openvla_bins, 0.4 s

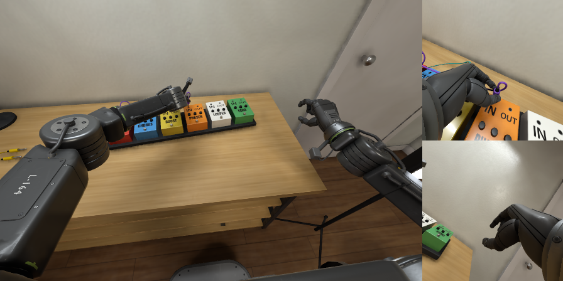R 279 -89 514, -16 -19 97, -13 -97 -21, 15, tips 13 20 104, 13 59 105, 5 36 62, -8 34 55, -18 33 50. L -110 -183 742, 47 2 88, 80 41 -43, 3, tips 11 -27 105, 15 -47 106, 5 -38 52, -9 -36 47, -18 -35 43. Base. Head -6 49. Camera 556, 0 -65 -76

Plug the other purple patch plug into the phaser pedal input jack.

128 128 128 128 128 128 48 128 128 128 128 128 128 128 128 128 128 128 128 128 128 128 129 133 134 128 128 128 0 128 126 127 128 130 127 128 128 128 128 128 128 128 128 128 128 128 128 128 128
